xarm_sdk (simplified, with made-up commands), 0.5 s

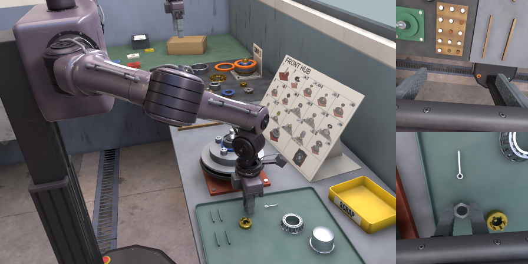R 450 -296 19, 0 0 -100, -4 -100 0, 23. L 402 435 344, 0 0 -100, 0 -100 0, 110. Base. Camera 199 -1010 705, 15 85 -50, 98 -21 -7
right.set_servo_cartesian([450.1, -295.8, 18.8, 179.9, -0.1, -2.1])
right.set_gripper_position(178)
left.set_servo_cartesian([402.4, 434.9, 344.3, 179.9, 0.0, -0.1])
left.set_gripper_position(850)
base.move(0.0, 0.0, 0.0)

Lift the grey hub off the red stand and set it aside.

right.set_servo_cartesian([449.8, -296.0, 17.0, 179.9, -0.1, -2.2])
right.set_gripper_position(278)
left.set_servo_cartesian([402.7, 434.8, 344.2, 179.9, 0.0, -0.1])
base.move(-0.2, 0.0, 0.0)
